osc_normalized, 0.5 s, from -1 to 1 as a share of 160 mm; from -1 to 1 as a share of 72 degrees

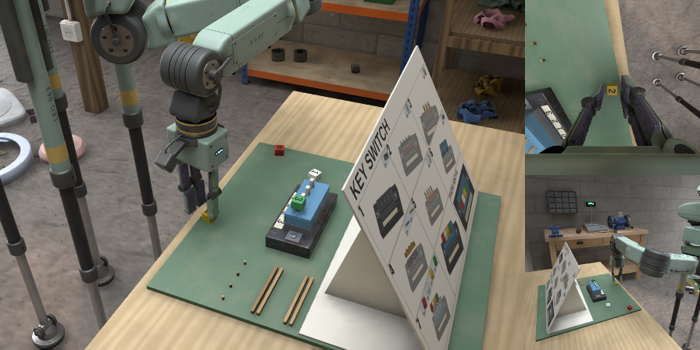R 540 -269 49, 0 -1 -100, -97 23 0, 27. Base. Camera 916 -904 642, -31 74 -59, 92 39 -1

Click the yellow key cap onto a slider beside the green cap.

[0.001, -0.005, -0.056, 0.000, 0.000, 0.007, 0.55, 0.000, 0.000, 0.000]
